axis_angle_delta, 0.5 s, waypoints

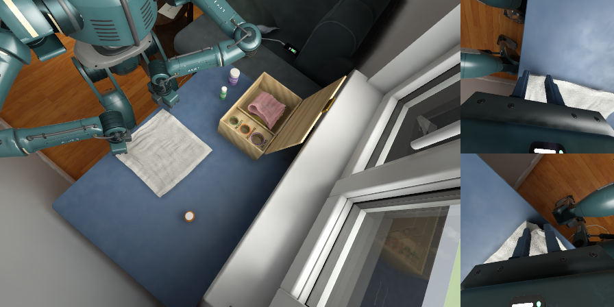R 291 -231 772, -15 -16 -98, -92 37 8, 27. L 252 7 777, 0 0 -100, 98 21 0, 32. Base. Camera 693 -198 1576, -15 33 -93, 64 75 17

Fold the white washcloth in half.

right position: 0.9 -0.5 3.5; rotation: 0.22 0.02 0.98 4.5; gripper: 3.4
left position: 0.6 -0.3 3.4; rotation: 0.08 -0.09 -0.99 0.5
base: 0.0 0.0 0.0
